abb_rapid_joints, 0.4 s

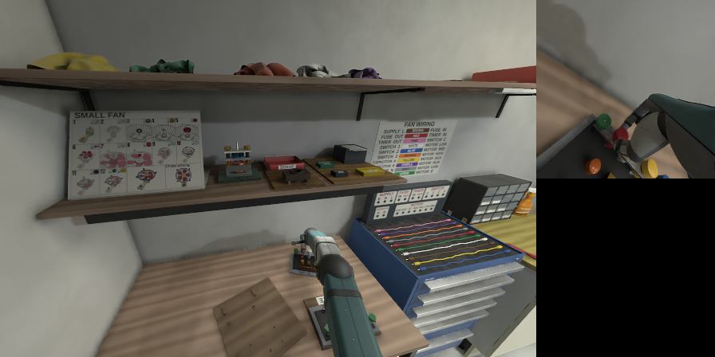R joints 6 74 45 23 0, 835 -71 72, 1 0 -100, 99 -11 1, 7, tips 14 31 123, 16 63 125, 7 45 63. Torso joints 703. Base. Camera 32 169 872, 92 -4 -39, -4 -100 0
MoveAbsJ [6.3,74.3,45.5,22.9,-0.2], vmax, fine, tool0;
g_MoveTo 7.4;
Set_thumb [13.7,31.2,123.3];
Set_index [16.4,62.6,124.9];
Set_middle [6.9,44.6,63.1];
Set_torso [703.4];
Set_base [0.0,0.0,0.0];

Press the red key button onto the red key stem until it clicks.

MoveAbsJ [6.3,73.6,46.0,23.2,-0.2], vmax, fine, tool0;
g_MoveTo 0.0;
Set_thumb [19.2,65.1,107.7];
Set_index [22.0,28.3,107.4];
Set_middle [6.9,44.1,63.3];
Set_base [0.1,0.0,0.0];
